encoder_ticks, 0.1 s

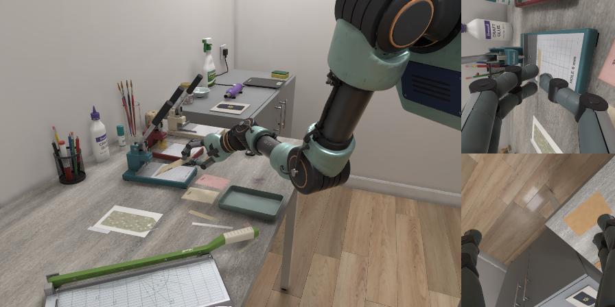R joints 58 0 58 0 -116 -90, 658 -238 282, 0 0 -100, 0 100 0, 126, tips 0 -75 146, 12 74 147, -12 74 147. L joints 17 -3 69 -56 -47 71, 660 345 88, 66 57 -49, -31 -39 -87, 0, tips 0 9 145, 12 -7 146, -12 -8 146. Torso joints 766. Camera -319 629 587, 83 -36 -43, -40 -92 0
2703,2048,2711,2048,732,1024,126,0,-75,146,12,74,147,-12,74,147,2238,2010,2836,1409,1510,2859,0,0,9,145,12,-7,146,-12,-8,146,766

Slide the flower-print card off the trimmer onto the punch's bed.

2702,2048,2713,2048,730,1024,126,0,-75,146,12,74,147,-12,74,147,2284,2028,2762,1452,1521,2864,0,0,7,144,12,-6,145,-12,-6,146,766
